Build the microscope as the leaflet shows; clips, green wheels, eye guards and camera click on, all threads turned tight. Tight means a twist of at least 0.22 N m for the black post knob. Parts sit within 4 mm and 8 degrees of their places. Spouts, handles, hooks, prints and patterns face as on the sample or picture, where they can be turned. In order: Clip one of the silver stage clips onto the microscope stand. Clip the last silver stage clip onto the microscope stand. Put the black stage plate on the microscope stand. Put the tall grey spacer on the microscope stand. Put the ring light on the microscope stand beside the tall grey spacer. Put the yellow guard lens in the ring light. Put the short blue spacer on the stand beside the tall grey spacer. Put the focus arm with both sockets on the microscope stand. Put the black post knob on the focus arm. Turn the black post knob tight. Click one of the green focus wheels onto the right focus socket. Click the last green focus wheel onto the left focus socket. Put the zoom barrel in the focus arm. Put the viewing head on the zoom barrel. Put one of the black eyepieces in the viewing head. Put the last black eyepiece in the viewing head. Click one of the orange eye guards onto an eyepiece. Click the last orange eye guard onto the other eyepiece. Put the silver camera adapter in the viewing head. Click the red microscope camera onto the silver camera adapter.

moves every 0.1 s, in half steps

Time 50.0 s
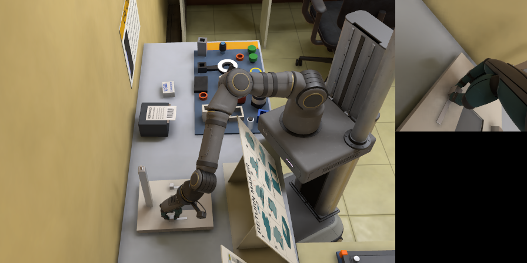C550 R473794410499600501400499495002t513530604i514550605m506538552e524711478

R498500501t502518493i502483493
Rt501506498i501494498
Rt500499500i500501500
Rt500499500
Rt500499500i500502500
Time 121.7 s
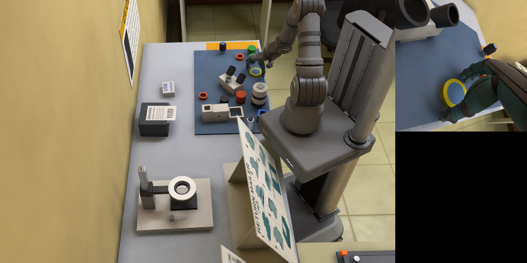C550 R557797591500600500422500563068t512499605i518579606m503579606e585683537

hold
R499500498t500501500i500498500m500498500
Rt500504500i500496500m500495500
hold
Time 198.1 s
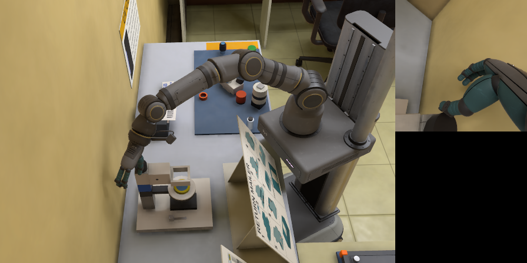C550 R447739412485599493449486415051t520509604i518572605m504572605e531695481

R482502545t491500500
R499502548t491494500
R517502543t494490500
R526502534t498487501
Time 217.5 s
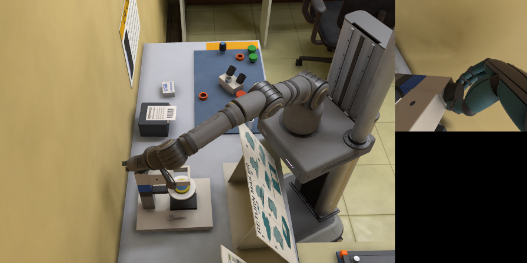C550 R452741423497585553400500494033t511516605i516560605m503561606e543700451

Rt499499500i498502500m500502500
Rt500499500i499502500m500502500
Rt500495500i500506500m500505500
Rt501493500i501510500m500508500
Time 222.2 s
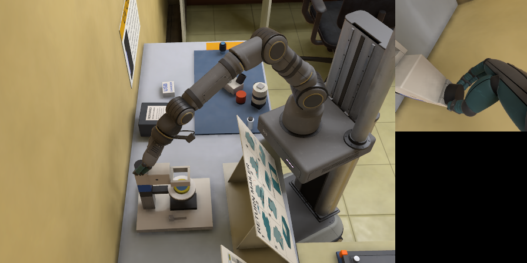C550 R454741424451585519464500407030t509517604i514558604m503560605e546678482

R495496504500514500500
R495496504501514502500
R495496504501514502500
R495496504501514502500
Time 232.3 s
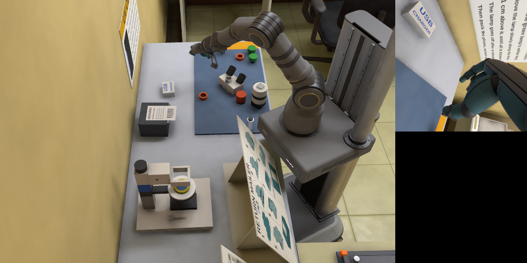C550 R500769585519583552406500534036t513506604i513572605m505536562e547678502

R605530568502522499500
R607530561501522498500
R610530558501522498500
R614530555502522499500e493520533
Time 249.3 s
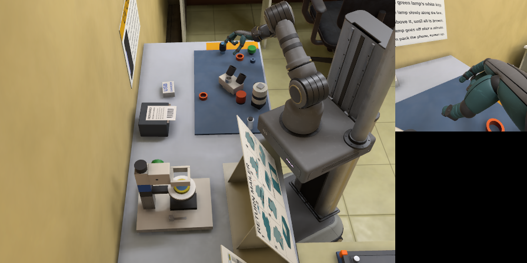C550 R531775605436568464444490582036t513506604i513572606m505536563e565697543

R596528581494522493500
R597528578494522493500
R596526574494522493500
R593524569494520495500
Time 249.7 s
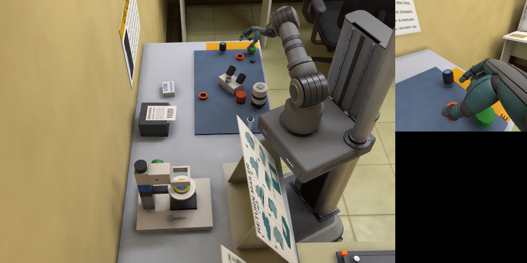C550 R549780620434569469455496589036t513506604i513572606m505536563e572706550

R579524556494518495500
R564524542497514497500
R534524524498510499500
R509524508
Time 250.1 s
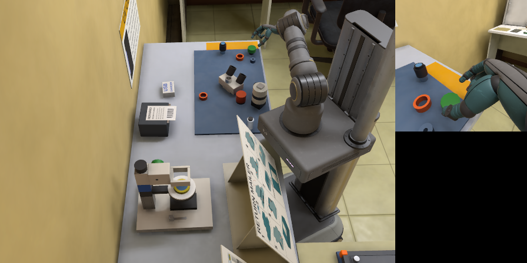C550 R561785628433569473463500593036t513506604i513572606m505536563e579715554

hold
hold
R497500497
hold
hold
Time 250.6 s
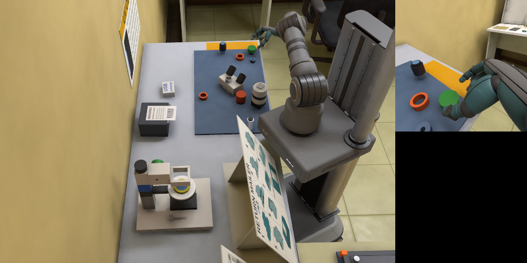C550 R560787629432569474464500593036t513506604i513572606m505536563e579716554

hold
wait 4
R493510496501500498500
R488520493
R483530490
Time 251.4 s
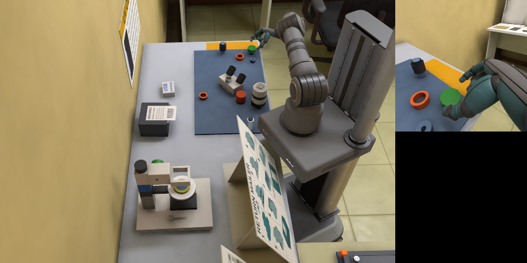C550 R559789628433570474464500593036t513506604i513572606m505536563e578716554

R483532490
R485526492
R488520495
hold
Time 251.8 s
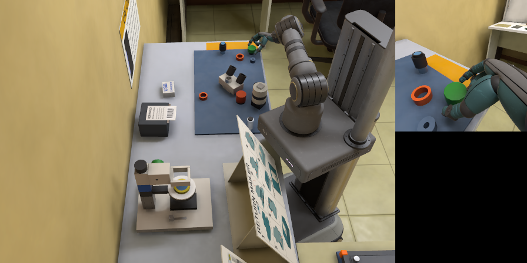C550 R557794627433570474464500593036t513506604i513572606m505536563e577718555

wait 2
Rt500503500i500498500
Rt500505500i500496500
Rt500505500
Rt500505500i500496500
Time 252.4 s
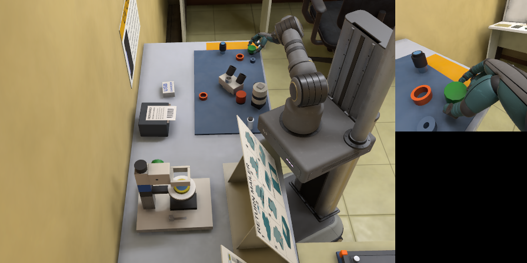C550 R557794627433570474464500593030t513510604i513569606m505536563e577719555

Rt500504500i500496500
Rt500504500i500495500
Rt500504500i500495500
Rt500504500i500494500
Rt500501500i500499500
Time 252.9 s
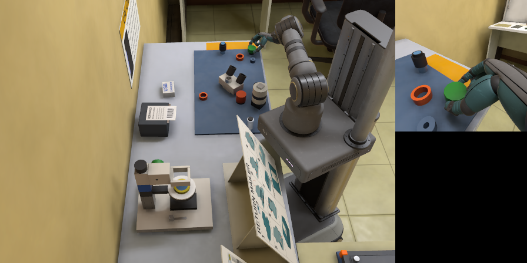C550 R557794627433570474464500593023t513514605i513563606m505536563e577719555

Rt500505499i500493498m500500499
Rt500512498i501487497m500500497
Rt501518496i502482495
Ri502483496m500500497
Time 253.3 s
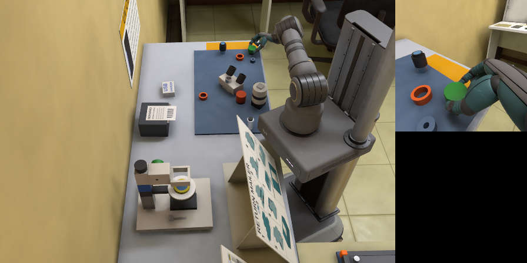C550 R557794627433570474464500593021t513515604i513561605m505536560e577719555

Rt501518496i502482496m500500497
hold
Rm500500497
hold
hold
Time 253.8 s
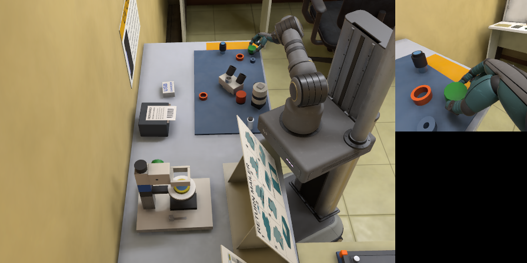C550 R557794627433570474464500593021t513516604i512561605m505536556e577719555

R499482498m500500498
R497464497
R489452491501498498500
R476450482503496495500t502518496m500501498
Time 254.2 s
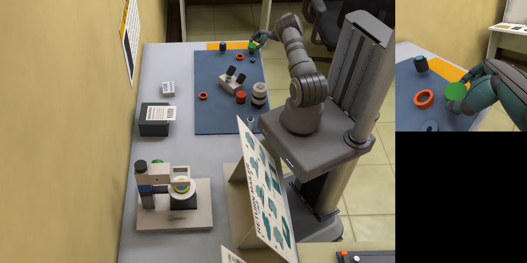C550 R556789627433570474464500593021t512516604i512561605m505536555e576715554

R450454464505492490500
R424456445510488485500
R404460428513486482500
R399460417515484481500
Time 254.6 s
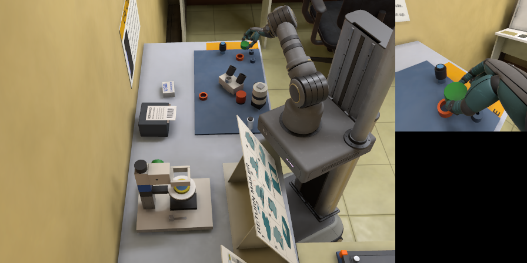C550 R545782618441576475458498591021t513516604i512561605m505537553e567702547

R400462412515484481500
R401462410515484481500
R403462407515484481500
R404462405515484481500
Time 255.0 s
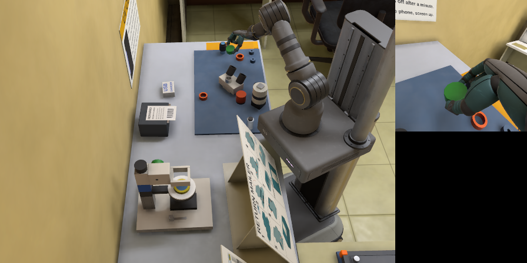C550 R530776605451584477451495587021t513516604i512561605m505537553e558688533

R406464404516484483500
R409464401516484483500
R412466398516486485500
R416466395516486485500
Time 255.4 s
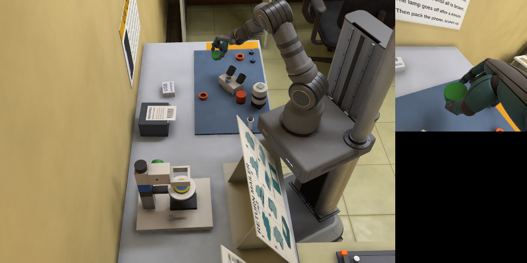C550 R512769585464592483441491580021t513516604i512561605m505537553e556677517

R417466393516486485500
R421466392516484485500
R424466389519484486500
R426466388519484486500
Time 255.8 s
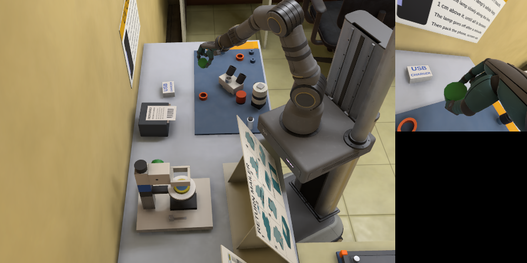C550 R498763566474596491433489573021t513516604i512561605m505537553e561670504

R429466385519486486500
R431466384518486489500
R437468381518486489500e519488459
R440470380519486488500e514492461
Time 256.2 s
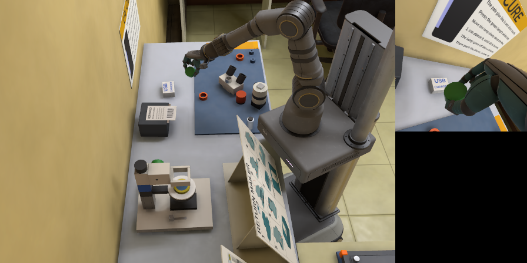C550 R486757546481598500426486566021t513516604i512561605m505537553e567667496

R444470377519486488500
R446470378520484490500
R448468378521484492500
R451468375521486492500
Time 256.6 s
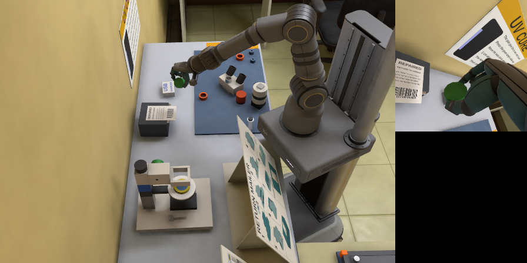C550 R476752524488599511419483556021t513516604i512561605m505537553e568666491

R455468373521486492500
R459468372521486492500
R461470372521486492500
R465470371521486494500
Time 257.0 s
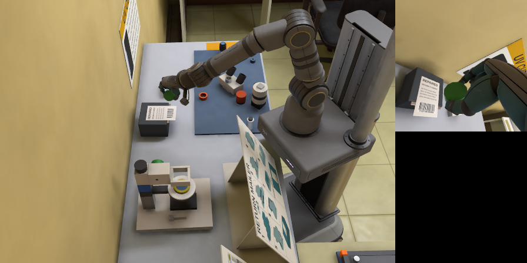C550 R470747505491597522414481548021t513516604i512561605m505537553e565667485

R469470370521486494500
R473468370522484496500
R477470369524484495500
R481470368524486495500
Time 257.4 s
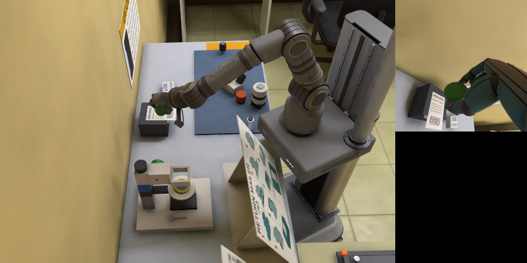C550 R464740479491593536409478536021t513516604i512561605m505537553e561670478

R485468369522486496500
R487468368522486498500
R491468369522484498500
R495468368524484497500
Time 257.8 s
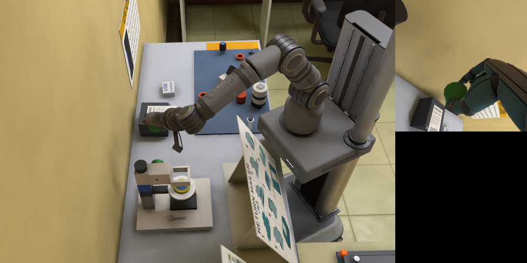C550 R461735458490588547407476526021t513516604i512561605m505537553e555676468

R504470368525484499500
R508476369525484499500
R516488368525484501500
R521506369525484501500
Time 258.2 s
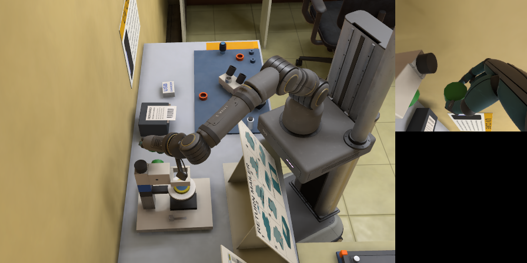C550 R462730431485579560404474511021t513516604i512561605m505537553e551685456

R526534380523486502500
R526562397520488503500t500518496
R523578427513490502500
R516582454
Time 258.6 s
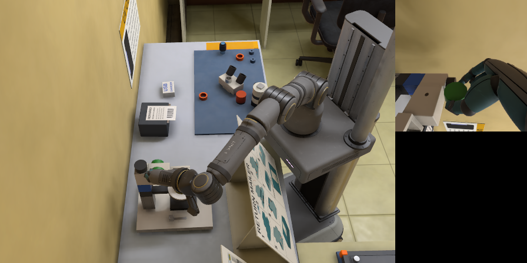C550 R467739412480570568404472500021t512516604i512561605m505537553e550700443

R499576475504496501500
R486566487
R477546498
R477526509
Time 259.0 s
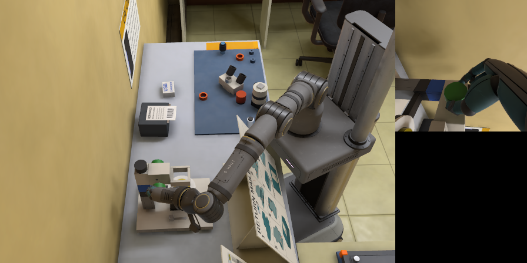C550 R466750408478569570404472498021t512516604i512561605m505537553e549710440

hold
R494502508
hold
R499498502
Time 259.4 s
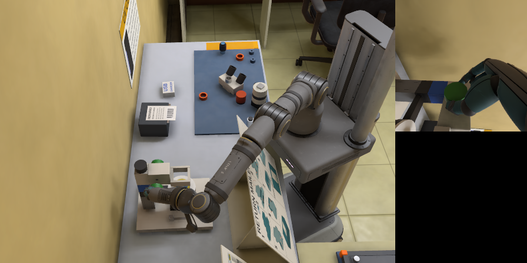C550 R464752410478569569404472498021t512516604i512561605m505537553e548711440

hold
hold
hold
R499498504502500499500
R500498508502502499500
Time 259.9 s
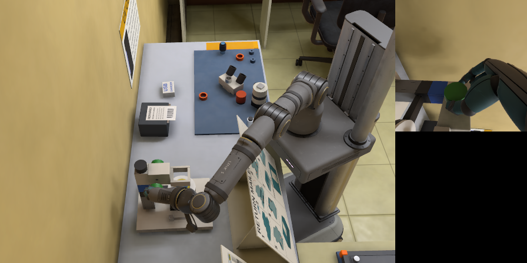C550 R464752410478569569404472498021t512516604i512561605m505537553e548711440

R499500511
R499500513502502499500
R499500511502502499500
R501500510
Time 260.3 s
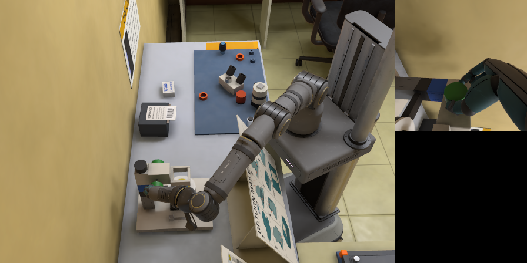C550 R464752411479568571404472498021t512516604i512561605m505537553e548710441

R499500511t502518496
R499498513
R500498515
R500498515
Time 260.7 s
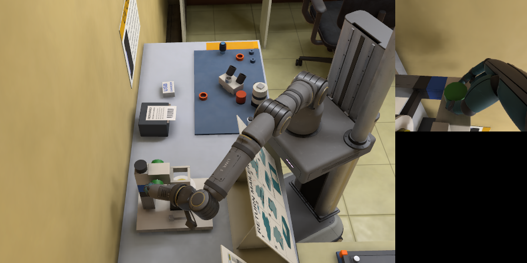C550 R464752413479568571404472499021t512516604i512561605m505537553e548708441

R498500513
R498498515
R500498515
R499498513
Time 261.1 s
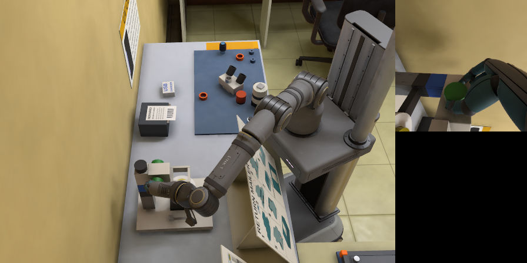C550 R464753415479567571404472499021t512516604i512561605m505537553e548705442

hold
hold
R499500504
hold
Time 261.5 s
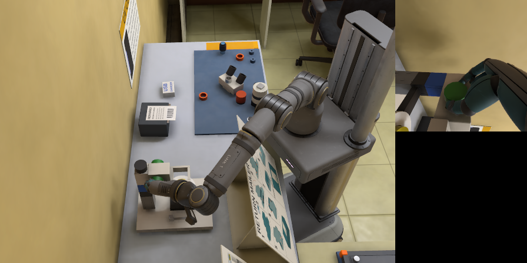C550 R464752416479567571404472499021t513516604i512561605m505537553e549704443

hold
R500500506t502521495i503480494
R499500511t502524494i503477493
Rt502524493
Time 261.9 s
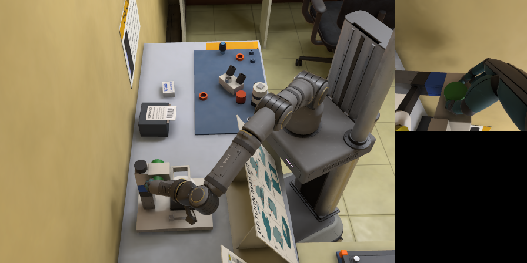C550 R464752416479567571404472499021t513516604i513561605m505537553e549704443

R498500509
R498500509500502500500i503477493
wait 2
R499500504
R500498500t502519496i503482496
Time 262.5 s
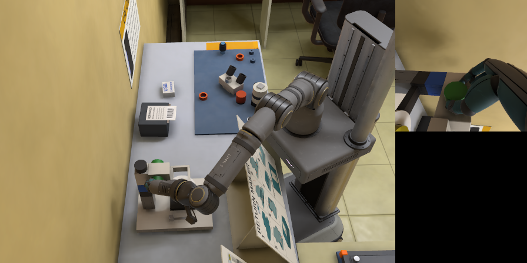C550 R464752416479567571404472499021t513516604i512561605m505537553e549704443

Rt501506499i501494499
Rt500499500i500501500
Rt500499500i499501500
Rt500499500i499502500
Rt500498500i500502500
Rt500495500i500505500m500500501
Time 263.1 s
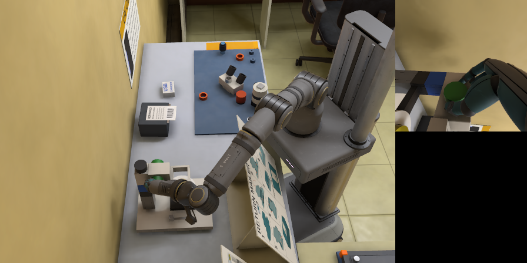C550 R464752416480567571404472499025t513513604i512564605m505537553e549704443

Rt500494500i500506500m500499505
Rt500496500m500499506
Rm500499506
Rm500500505
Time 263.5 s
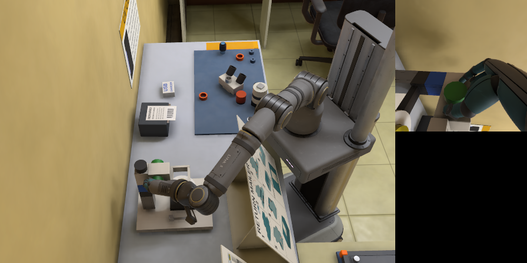C550 R464752416480567571404472499032t513508604i512570605m505536559e549704443

hold
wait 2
Rm500500501
R499500504
hold
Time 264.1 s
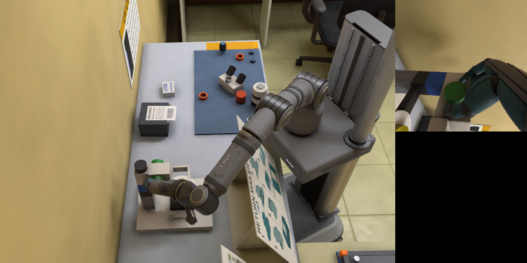C550 R464752416480567571404472499033t513508604i512570605m505536562e549704443

hold
hold
hold
R503488495
R507478488
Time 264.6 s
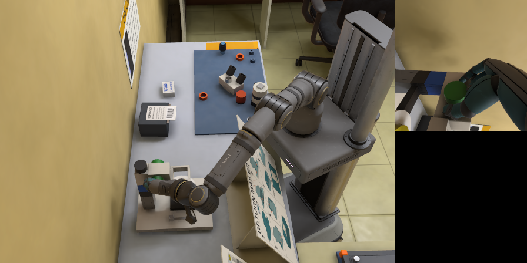C550 R464752416480567571404472499033t513508604i512570605m505536562e549704443

R510468483
R510466483
R506472486
R505478490
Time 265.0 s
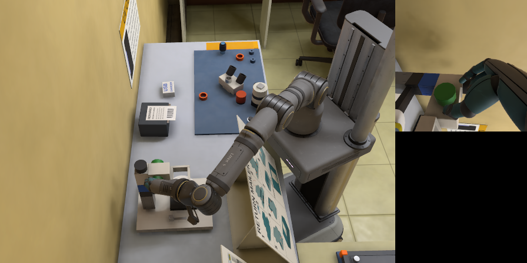C550 R466747413480568571404472499033t513508604i512570605m505536562e550704442

R503488495
hold
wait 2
Ri501501500
Rt500496501i501506501m500501510
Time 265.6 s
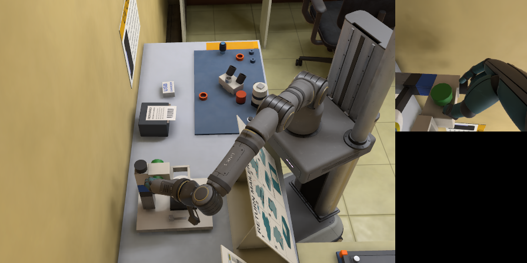C550 R467745412480567571404472499033t513508604i513570605m505536563e550704442

Rt500489501i503513501m499512529
Rt500484499i504516499m498531539
Rt500485498i504513498m499549532
Rm500539516
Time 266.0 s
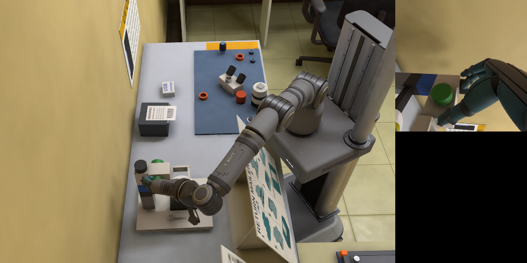C550 R467745412480567571404472499067t512494604i516586605m504562602e550704442

Rm500527503
Rm500512500
hold
R500488506t500505501i500493501m500495500
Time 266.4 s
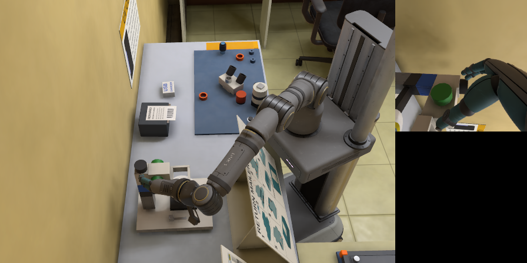C550 R467745412480567571404472499081t512489603i517589604m504589606e550704442

R501470512501502498500m500496499
R499446532504504493500t500506501m500496500
R493428556504508486500t500505501i500498501
R485434584506510477500t500512501i500493501m500497500
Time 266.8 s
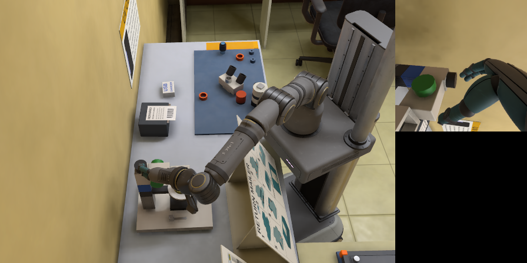C550 R466736419486567573403477502075t513496605i517582606m504584605e550700444

R475458607506514469500t500501500i501500500m500498500
R473488622508516462500e466476554
R474510628507518459500i500504499
R481526628504518457500
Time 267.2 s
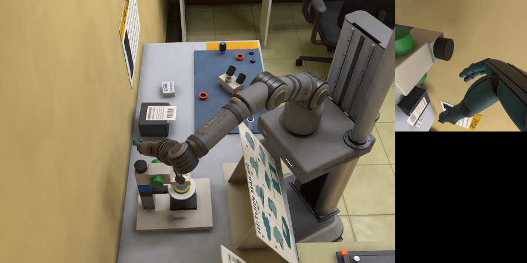C550 R463734440508564576401500511073t513497605i518582605m504582605e545694453

R487532629500518458500
R496536630498516457500
R504534630496516457500
R512534630494516456500
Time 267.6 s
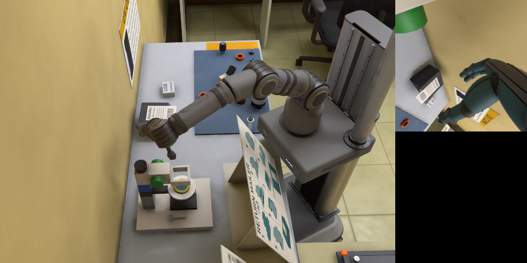C550 R463740463533559573406526521073t513497604i517582605m504582605e540692463

R520532627490516457500
R528530625486514458500
R534528624483514461500
R541528621481514462500
